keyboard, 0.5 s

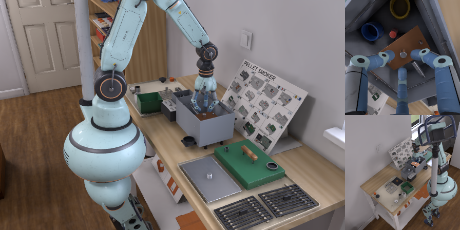R 136 636 1176, 2 100 0, -75 2 66, 35, tips 0 -25 146, 22 12 147, -23 13 147. Base. Camera 786, 0 50 87, 100 1 0

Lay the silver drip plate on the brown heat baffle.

> a2 r33 s106 e20 x4 thumb 0 1 1 index -1 0 0 middle 1 0 0
